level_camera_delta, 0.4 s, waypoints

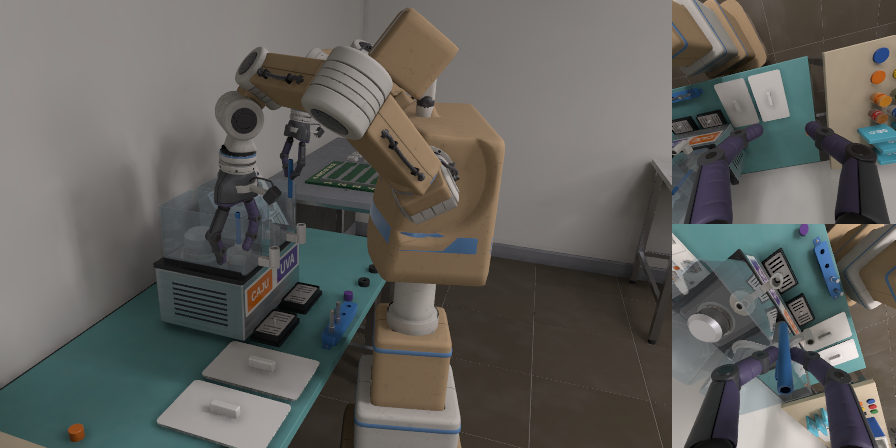R -116 433 1462, -18 98 -12, 61 1 -80, 9, tips 0 -13 145, 0 12 146. L -166 394 860, -8 100 4, -50 0 -86, 48, tips 0 33 146, 0 -32 146. Base. Camera 868, 1 37 93, 100 -3 0

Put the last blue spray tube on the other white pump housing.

R445457566500541500491t500507497i500490497 L500500501500501500501t500500499i500500500 B500500500
